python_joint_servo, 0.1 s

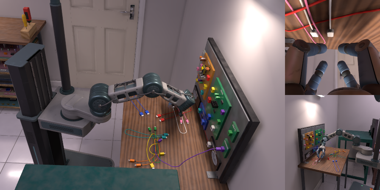R joints 12 -26 63 65 -61 34 -95, 601 329 76, -21 70 -68, -83 24 50, 41, tips 0 -30 157, 30 0 157, 0 30 158, -30 0 158. Torso joints 581. Base. Camera 528 -918 1068, -9 78 -62, 98 18 9
arm.servo_j([0.207, -0.461, 1.097, 1.143, -1.072, 0.588, -1.651])
arm.gripper.move(0.041)
arm.move_thumb(0.000, -0.030, 0.157)
arm.move_index(0.030, 0.000, 0.157)
arm.move_middle(0.000, 0.030, 0.158)
arm.move_ring(-0.030, 0.000, 0.158)
torso.move(0.581)
base.move(0.000, 0.000, 0.000)

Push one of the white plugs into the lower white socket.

arm.servo_j([0.185, -0.441, 1.130, 1.115, -1.070, 0.586, -1.640])
arm.move_middle(0.000, 0.031, 0.158)
